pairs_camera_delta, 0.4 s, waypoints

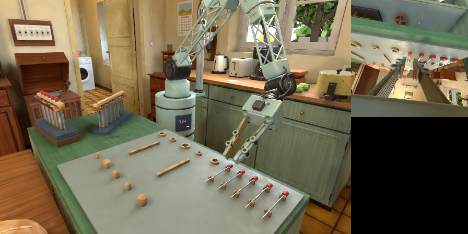R 199 126 712, -62 72 -31, 66 26 -70, 28. Base. Camera 426, 0 -94 -34

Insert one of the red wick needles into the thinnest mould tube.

position x=-1 y=+25 z=+10 rotation rx=+0.0 ry=+0.1 rz=-0.2 | base forward=+0 left=+0 turn_left=+0.0
